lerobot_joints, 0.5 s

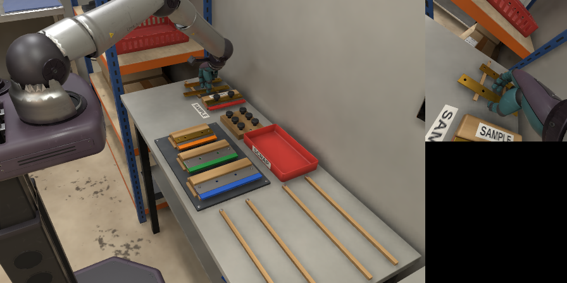R joints -25 81 0 50 54 42 -98, 616 377 877, 0 2 -100, 11 99 2, 31, tips 15 24 125, 24 71 126, 7 70 125, -10 40 66, -21 39 60. Torso joints 837. Base. Camera 76 -731 1552, 36 71 -61, 89 -46 0
{"j1.pos": -24.8, "j2.pos": 80.6, "j3.pos": -0.4, "j4.pos": 49.7, "j5.pos": 54.3, "j6.pos": 41.5, "j7.pos": -98.3, "grip.pos": 33, "thumb_x.pos": 15.5, "thumb_y.pos": 23.9, "thumb_z.pos": 124.7, "index_x.pos": 23.6, "index_y.pos": 70.5, "index_z.pos": 125.6, "middle_x.pos": 6.6, "middle_y.pos": 70.2, "middle_z.pos": 125.3, "ring_x.pos": -9.8, "ring_y.pos": 40.4, "ring_z.pos": 66.2, "little_x.pos": -21.0, "little_y.pos": 38.7, "little_z.pos": 59.8, "t1.pos": 837.4, "forward.pos": 0.0, "left.pos": 0.0, "turn_left.pos": 0.0}

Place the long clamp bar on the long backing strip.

{"j1.pos": -24.7, "j2.pos": 81.5, "j3.pos": -0.2, "j4.pos": 49.0, "j5.pos": 54.3, "j6.pos": 41.3, "j7.pos": -98.5, "grip.pos": 31, "thumb_x.pos": 15.5, "thumb_y.pos": 26.8, "thumb_z.pos": 124.7, "index_x.pos": 23.6, "index_y.pos": 67.5, "index_z.pos": 125.6, "middle_x.pos": 6.6, "middle_y.pos": 67.6, "middle_z.pos": 125.3, "ring_x.pos": -9.9, "ring_y.pos": 39.8, "ring_z.pos": 65.6, "little_x.pos": -20.7, "little_y.pos": 38.7, "little_z.pos": 59.7, "t1.pos": 837.5, "forward.pos": 0.0, "left.pos": 0.0, "turn_left.pos": 0.0}
